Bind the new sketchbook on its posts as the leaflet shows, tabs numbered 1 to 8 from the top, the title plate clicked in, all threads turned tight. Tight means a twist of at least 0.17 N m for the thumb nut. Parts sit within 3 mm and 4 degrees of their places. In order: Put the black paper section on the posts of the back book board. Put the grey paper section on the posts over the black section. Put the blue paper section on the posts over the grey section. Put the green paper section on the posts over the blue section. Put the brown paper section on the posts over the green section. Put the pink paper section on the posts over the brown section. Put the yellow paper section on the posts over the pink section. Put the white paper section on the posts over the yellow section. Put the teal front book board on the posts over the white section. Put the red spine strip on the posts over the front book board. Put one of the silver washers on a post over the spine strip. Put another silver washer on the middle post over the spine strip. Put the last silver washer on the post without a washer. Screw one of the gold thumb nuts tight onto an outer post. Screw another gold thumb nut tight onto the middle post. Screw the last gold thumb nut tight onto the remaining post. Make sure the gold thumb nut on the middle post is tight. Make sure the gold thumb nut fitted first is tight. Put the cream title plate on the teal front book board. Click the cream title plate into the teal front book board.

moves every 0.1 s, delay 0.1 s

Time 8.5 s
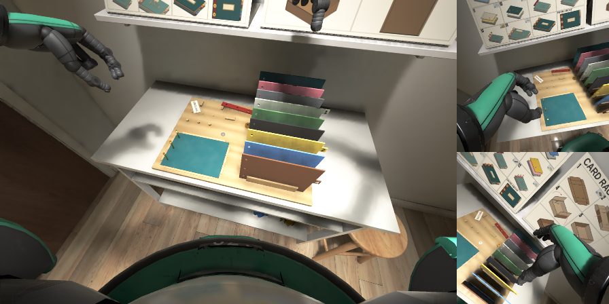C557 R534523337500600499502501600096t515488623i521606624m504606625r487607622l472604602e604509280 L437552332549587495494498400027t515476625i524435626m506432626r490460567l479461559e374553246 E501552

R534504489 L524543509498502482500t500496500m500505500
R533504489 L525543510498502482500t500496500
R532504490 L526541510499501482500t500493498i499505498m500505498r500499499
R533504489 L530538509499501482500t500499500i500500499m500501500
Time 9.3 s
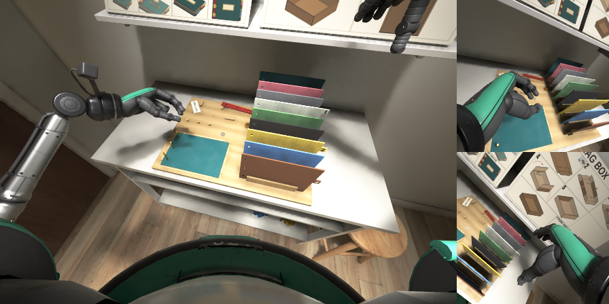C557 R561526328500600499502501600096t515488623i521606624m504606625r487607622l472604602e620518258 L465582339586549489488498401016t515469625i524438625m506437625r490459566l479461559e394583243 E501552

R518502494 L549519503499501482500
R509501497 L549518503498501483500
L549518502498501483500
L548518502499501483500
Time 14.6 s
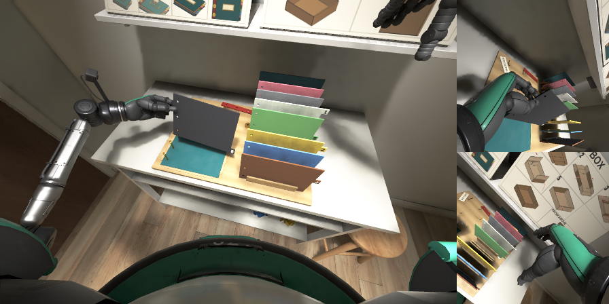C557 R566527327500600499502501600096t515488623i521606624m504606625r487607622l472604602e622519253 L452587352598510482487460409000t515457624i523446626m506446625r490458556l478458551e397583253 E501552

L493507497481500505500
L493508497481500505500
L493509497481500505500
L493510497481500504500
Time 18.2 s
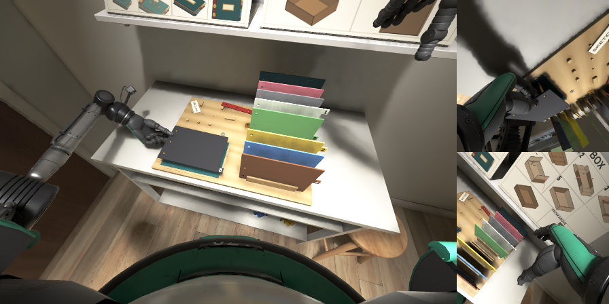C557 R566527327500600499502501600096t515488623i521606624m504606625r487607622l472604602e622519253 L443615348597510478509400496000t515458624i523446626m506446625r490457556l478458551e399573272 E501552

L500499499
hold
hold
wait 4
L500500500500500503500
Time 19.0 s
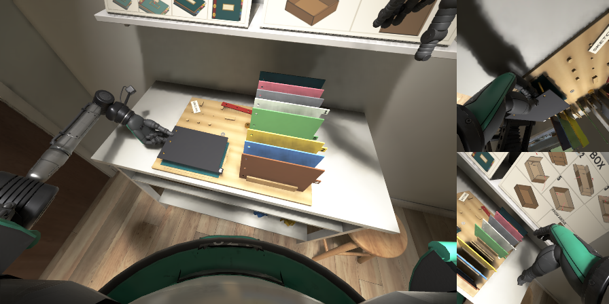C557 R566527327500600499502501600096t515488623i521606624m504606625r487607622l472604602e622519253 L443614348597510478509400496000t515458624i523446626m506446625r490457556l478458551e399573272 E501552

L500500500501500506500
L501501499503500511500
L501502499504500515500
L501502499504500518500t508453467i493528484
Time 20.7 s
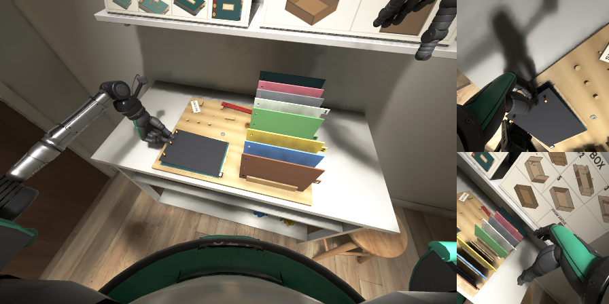C557 R566527327500600499502501600096t515488623i521606624m504606625r487607622l472604602e622519253 L442618347580557481555418486000t515459624i525443627m507444627r490457556l478458551e393568270 E501552

L489496502500500500500t500501499i500499499m500499499
L487492504t500501499i500498499m500498499
L491484505503501498500t500509500i499493499m500493499r500500503l500501503
L496478506507502497500i499495500m500494499r500501504
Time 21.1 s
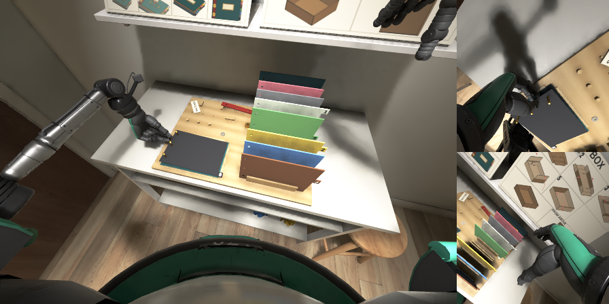C557 R566527327500600499502501600096t515488623i521606624m504606625r487607622l472604602e622519253 L438616348580557481555418485004t515460623i524441626m506442626r490457556l478458551e391567270 E501552

L505478507511504495500m500497499r500502507l501502506
L513482508514505493500l500501504
L517484508516505491500i500501500r500500503l500500503
L517484508516505491500r500500502l500500502
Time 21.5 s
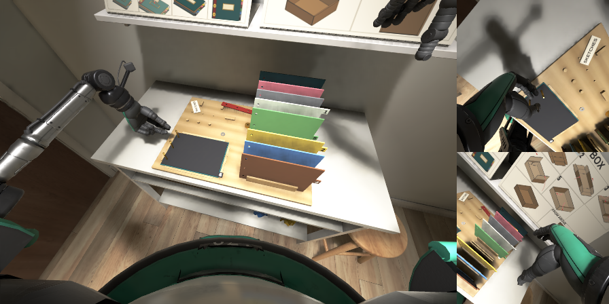C557 R566527327500600499502501600096t515488623i521606624m504606625r487607622l472604602e622519253 L441607352584553486547418468017t515469624i524437626m506437625r490459563l478460557e389567267 E501552

L517485508516505491500r500500502
L517485508516505491500
L517484508516505492500r500500502l501500501
L517484509516505492500
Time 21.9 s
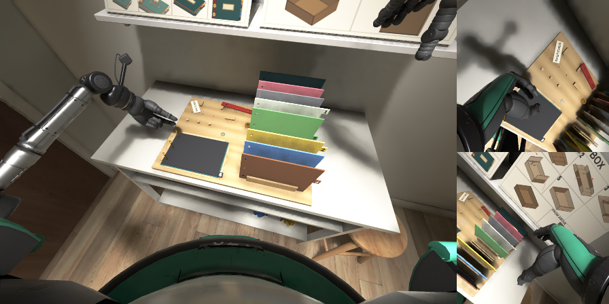C557 R566527327500600499502501600096t515488623i521606624m504606625r487607622l472604602e622519253 L449600355589545491534423446016t515469624i524438626m506437625r490459565l478461558e389569264 E501552

L517485509516505491500
L517485509516505491500
L519486508516505492500
L521487509516505492500
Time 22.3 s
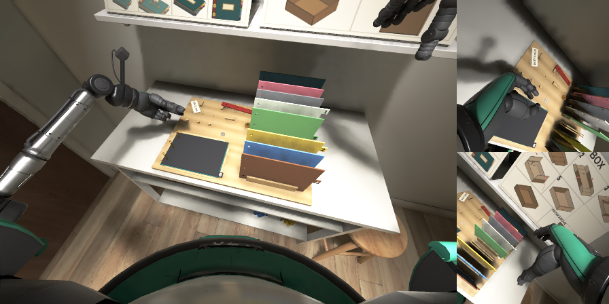C557 R566527327500600499502501600096t515488623i521606624m504606625r487607622l472604602e622519253 L456593360593536494520435427016t515469624i524438626m506437625r490459566l479461559e392573263 E501552

L527491508516505491500
L533494508516505491500
L539498508516505491500
L544501507516505491500
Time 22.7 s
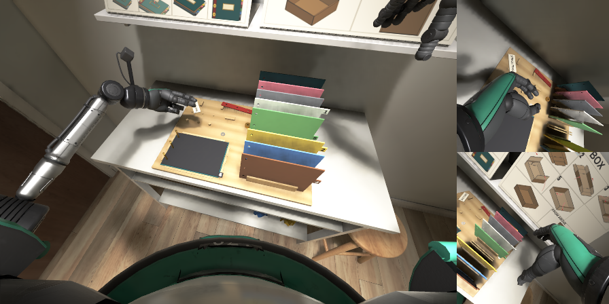C557 R566527327500600499502501600096t515488623i521606624m504606625r487607622l472604602e622519253 L468590363596526493507453412016t515469624i524438626m506437625r490459566l479461559e400580264 E501552

L549504506516505491500
L551505507516505492500
L551505507516505492500
L551504507516505492500
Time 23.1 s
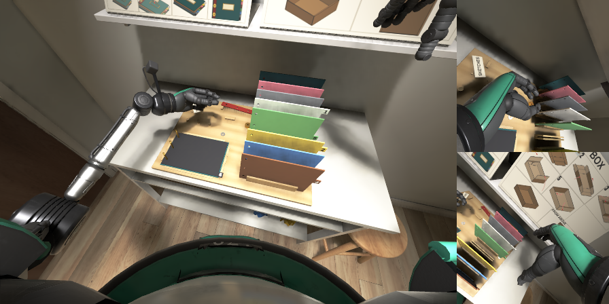C557 R566527327500600499502501600096t515488623i521606624m504606625r487607622l472604602e622519253 L489591366598516490495474404016t515469624i524438626m506437625r490459566l479461559e415588268 E501552

L550504507516505492500
L549504507515504492500e545504511
L542504503510503494500e530499511
L534503499506501497500e518498507
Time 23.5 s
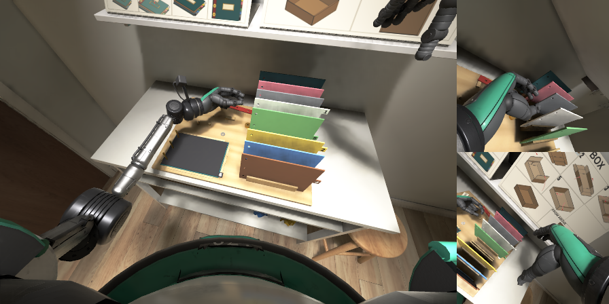C557 R566527327500600499502501600096t515488623i521606624m504606625r487607622l472604602e622519253 L510593369599507486486497401016t515469624i524438626m506437625r490459566l479461559e433590273 E501552

L523502497
L516500497
L508500498
hold
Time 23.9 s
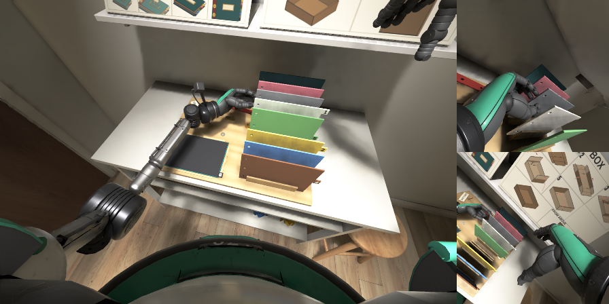C557 R566527327500600499502501600096t515488623i521606624m504606625r487607622l472604602e622519253 L520594368599506486486500401016t515469624i524438626m506437625r490459566l479461559e437590273 E501552

hold
hold
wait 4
L499500501t500496500i500506499m500505500
L499501502
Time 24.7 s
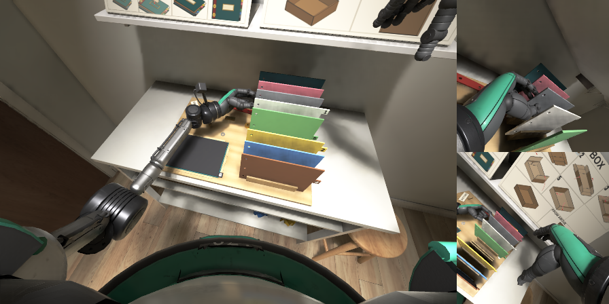C557 R566527327500600499502501600096t515488623i521606624m504606625r487607622l472604602e622519253 L520594368599507486486500401014t515468624i524439626m506438625r490459566l479461559e436590273 E501552

Li500505500m500505500
Lt500497500i500504500m500505500
Lt499497500i500504500m500505500
Lt499497500i500505500m500505500
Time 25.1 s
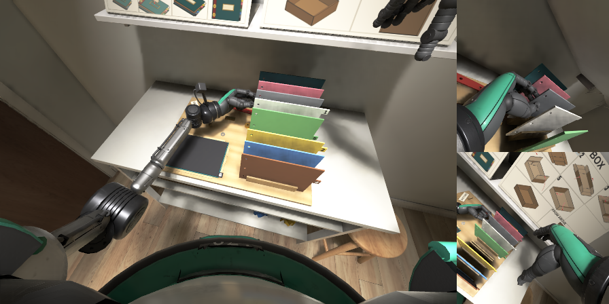C557 R566527327500600499502501600096t515488623i521606624m504606625r487607622l472604602e622519253 L520594369599507486486500401003t515463624i524446625m506445625r490459566l479461559e437590274 E501552

Lt500497500i500504500m500504500
Lt501492498i499504499m500504498r500500499
Lt504473487i496513493m499513491r500500497l500500498
L500498499t507457473i494521488m498521485
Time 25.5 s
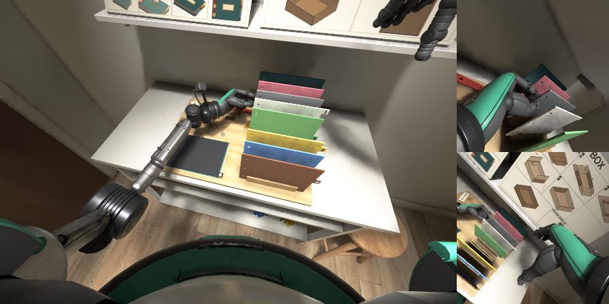C557 R566527327500600499502501600096t515488623i521606624m504606625r487607622l472604602e622519253 L520594369599507486486500401000t515461624i523448625m506447625r490459565l479461559e437590274 E501552

L498493500t508454467i494524485m498524483r500500497l500500497
L495487501t508455469i494525486r500500497
L486480504l501499498
L476477506r500500497l501499498
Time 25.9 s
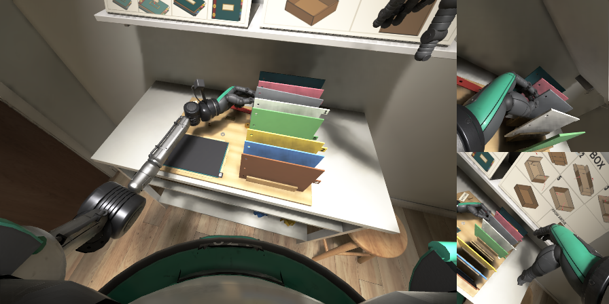C557 R566527327500600499502501600096t515488623i521606624m504606625r487607622l472604602e622519253 L517589370599507486486500401000t515459623i523448625m506448625r490459562l479460555e434589274 E501552

L463483509500501500500l500499498
L452493512i493525485r500500497l500500498
L446499514
L446500514r499499498l500499498
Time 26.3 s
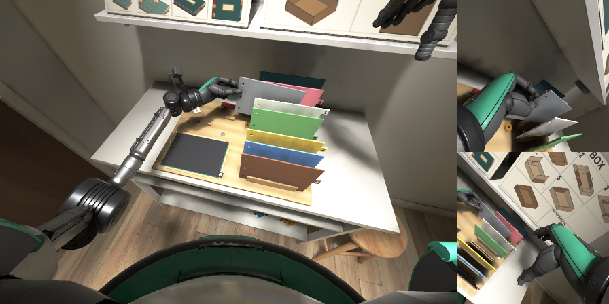C557 R566527327500600499502501600096t515488623i521606624m504606625r487607622l472604602e622519253 L498585374599507486486500401000t515459623i524448625m506448624r491459558l479460553e426586276 E501552

L446500514
L447500514
L446500514r500499499
L448500512499500501500
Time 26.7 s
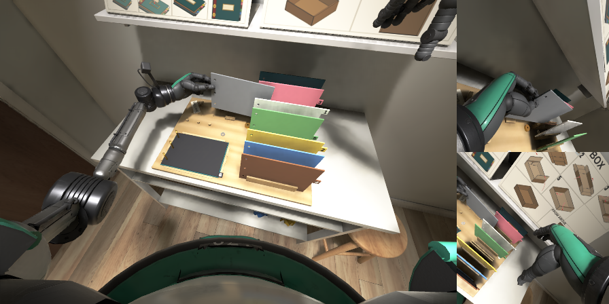C557 R566527327500600499502501600096t515488623i521606624m504606625r487607622l472604602e622519253 L476585380599507486485500401000t515459623i524448625m506448624r490458557l478458552e420582279 E501552

L457501504494500502500e479487504
L468501495488500503500
L478503487484500503500
L486502483482499504500
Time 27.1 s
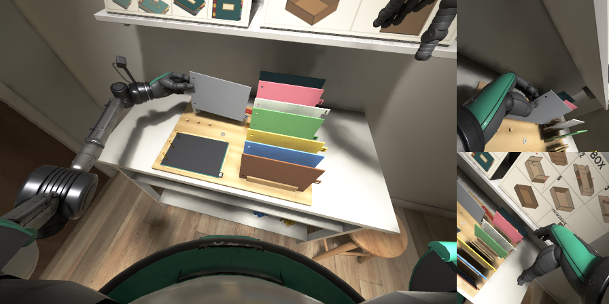C557 R566527327500600499502501600096t515488623i521606624m504606625r487607622l472604602e622519253 L461586379598508485486485402000t515459623i524448625m506448624r490458557l478458552e411578278 E501552

L490503482481499505500
L490503482481500505500
L489504482481500504500
L489504482481500504500
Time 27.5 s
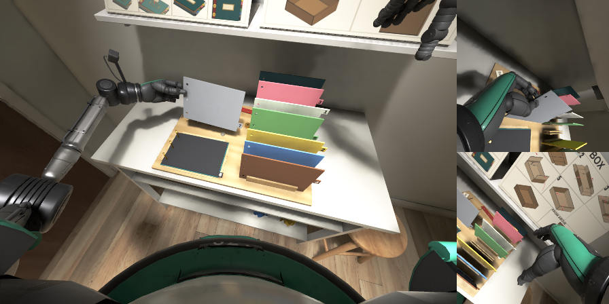C557 R566527327500600499502501600096t515488623i521606624m504606625r487607622l472604602e622519253 L456587371598510483489458410000t515459623i524448625m506448624r490458557l478458552e401576272 E501552

L489506481481500504500
L489507482481500504500
L490509482481500504500
L490509482482500504500
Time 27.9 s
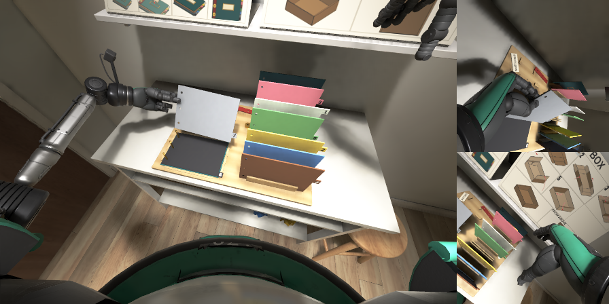C557 R566527327500600499502501600096t515488623i521606624m504606625r487607622l472604602e622519253 L452590363598511481493434425000t515460623i524448625m506448624r490458557l478458552e395572269 E501552

L489510482482500504500
L489510482481500505500
L489511483481500505500
L490513484481500504500
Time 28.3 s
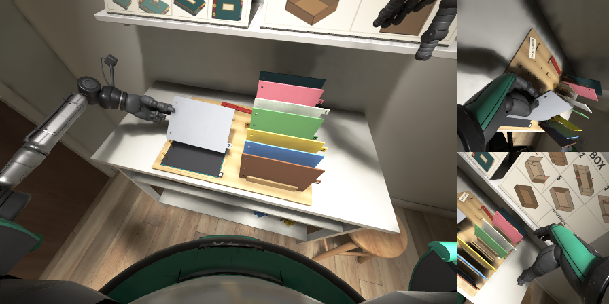C557 R566527327500600499502501600096t515488623i521606624m504606625r487607622l472604602e622519253 L448594357597511479497418443000t515460623i524448625m506448624r490458557l478458552e391569267 E501552

L491515486481500504500
L492517486481500504500
L492518487482500504500
L493518489482500504500t508455468m498523485r500499499l500500499
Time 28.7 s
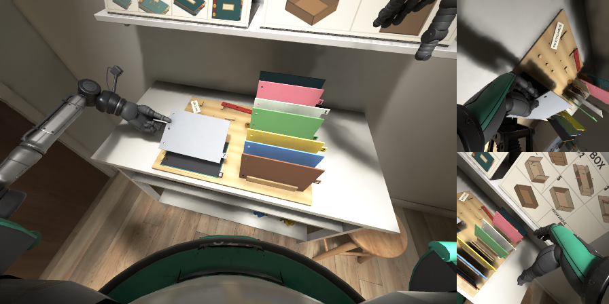C557 R566527327500600499502501600096t515488623i521606624m504606625r487607622l472604602e622519253 L444601350597511477503405467000t515460623i524448625m506448624r490458557l478458552e390568267 E501552

L496519494483500504500
L499519497484500504500
L500514499488500503500
L500509500493500502500
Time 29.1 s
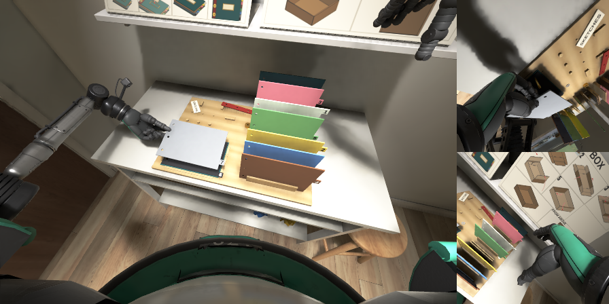C557 R566527327500600499502501600096t515488623i521606624m504606625r487607622l472604602e622519253 L442610348596510475508401493000t515460623i524448625m506447625r490457556l478458551e394568273 E501552

L500504500
L500501500
hold
hold
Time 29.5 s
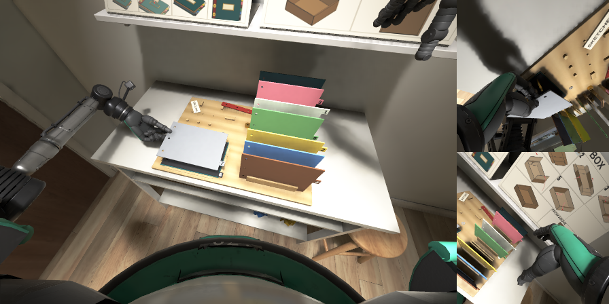C557 R566527327500600499502501600096t515488623i521606624m504606625r487607622l472604602e622519253 L442611348596510474509401495000t515460623i524448625m506447625r490457556l478458551e395568274 E501552

L500499500499500500500
hold
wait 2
L500501499
L500502499498501499500
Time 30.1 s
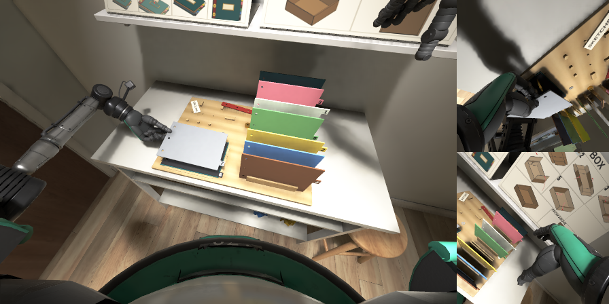C557 R566527327500600499502501600096t515488623i521606624m504606625r487607622l472604602e622519253 L442611348596510474509401496000t515460623i524448625m506447625r490457556l478458551e395568274 E501552

L500504499496501499500
L501505500495501499500
L501506500496501499500
L500505500497500500500
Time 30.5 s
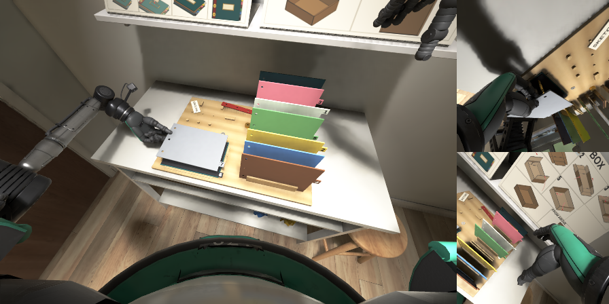C557 R566527327500600499502501600096t515488623i521606624m504606625r487607622l472604602e622519253 L443613347596507473508400501000t515460623i524448625m506447625r490457556l478458551e398568277 E501552

L500505499
L500504499
L500503499
hold
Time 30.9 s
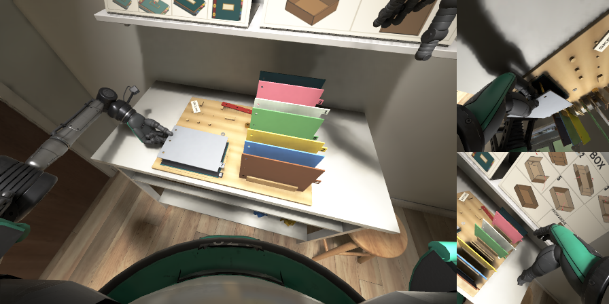C557 R566527327500600499502501600096t515488623i521606624m504606625r487607622l472604602e622519253 L443615347596507473508400503000t515460623i524448625m506447625r490457556l478458551e399568277 E501552

hold
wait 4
L500500500500500501500
L500500500501500504500
L500500500502500509500e492494497
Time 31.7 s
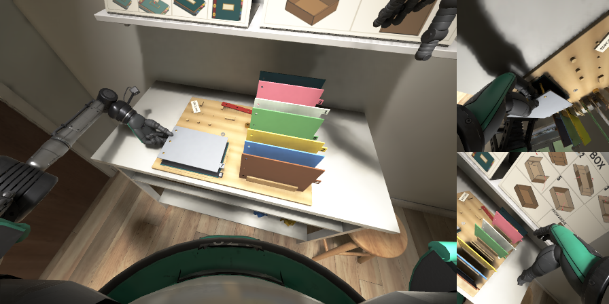C557 R566527327500600499502501600096t515488623i521606624m504606625r487607622l472604602e622519253 L443615347596509473510401503000t515460623i524448625m506447625r490457556l478458551e398568277 E501552

L501501499503500513500
L501501499504500515500
L501502499504500515500
L501502500504500516500
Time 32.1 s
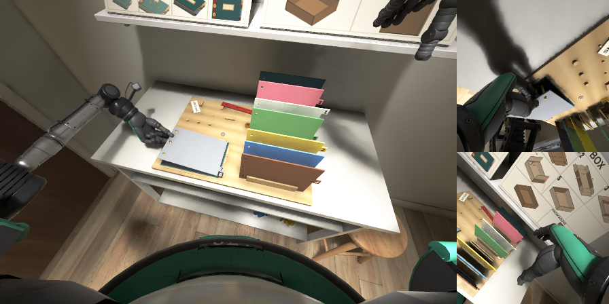C557 R566527327500600499502501600096t515488623i521606624m504606625r487607622l472604602e622519253 L443617347592528474529404498000t515459623i524448625m506447625r490457556l478458551e394566275 E501552

L502502500504500516500t508456469i493526484
L502502499504500515500
L501502499503500514500t508457470m498525483
L501501499502500511500
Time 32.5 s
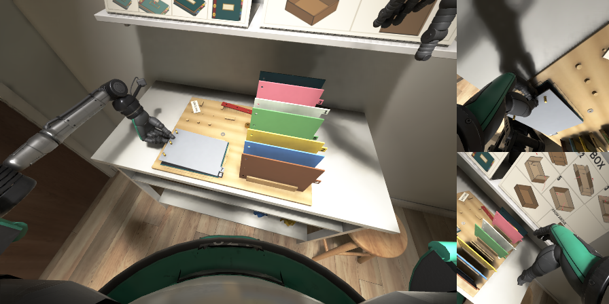C557 R566527327500600499502501600096t515488623i521606624m504606625r487607622l472604602e622519253 L443618347584549476549413493000t515458622i523447625m506446626r490457556l478458551e393564275 E501552

L501500500502500507500t509459471i493528483m498526482
L500500500501500504500
L500500500
hold
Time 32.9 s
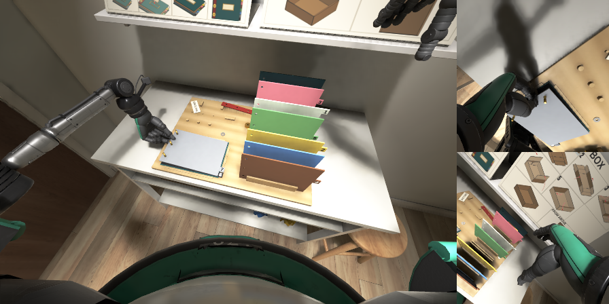C557 R566527327500600499502501600096t515488623i521606624m504606625r487607622l472604602e622519253 L443619347579557476557418492000t515457622i524447625m506446626r490457556l478458551e393563275 E501552

hold
L499500500t504477489i496515493m499515492
L497499501t500500501i500501500m500501500
L494499502500500500500t500501500i501499500m500499500
L490497502t500501499i501499499m500499499
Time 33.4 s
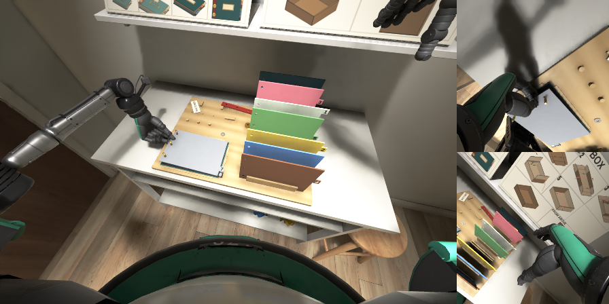C557 R566527327500600499502501600096t515488623i521606624m504606625r487607622l472604602e622519253 L442619347579557476556418492001t514461623i524445626m506444627r490457556l478458551e393563275 E501552

L487492503t500500499i500499499m500499499
L486486503501500500500t500501499i500498499m500498499
L492482501506502497500t500507501i500493501m500493500r500501504l500501503
L498480498511504495500i500494501m500494500
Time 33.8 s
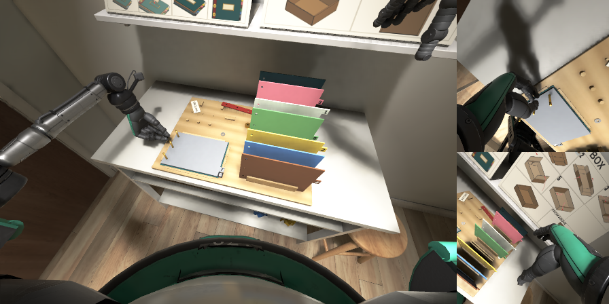C557 R566527327500600499502501600096t515488623i521606624m504606625r487607622l472604602e622519253 L437614348579556477555417488006t514463622i524442625m506441626r490458557l478459551e390561273 E501552

L504482496514505493500t501506501r500503504l501502506
L507485495515505491500t501503501m500499499r500501505l501501503
L508487494516505490500r500501505e483493478
L508487495516505491500t500501501r500500504l500500502
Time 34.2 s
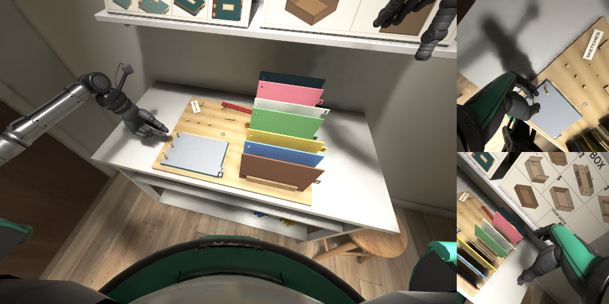C557 R566527327500600499502501600096t515488623i521606624m504606625r487607622l472604602e622519253 L440607347584552483544417466016t515468624i524438626m506437625r490460563l479460556e383559265 E501552

L508487495516505491500
L508486495516504491500
L508487495516504491500r500500501l500500502
L508487495516505491500
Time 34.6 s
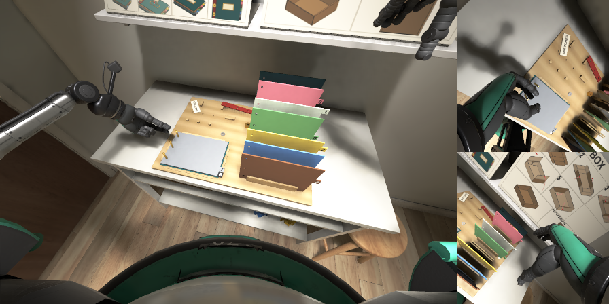C557 R566527327500600499502501600096t515488623i521606624m504606625r487607622l472604602e622519253 L443601345589544489532423445016t515469624i524438626m506437625r490460566l478461558e378556256 E501552

L508487495516505491500
L508487495516505491500
L511488494517505491500
L515490493517505491500
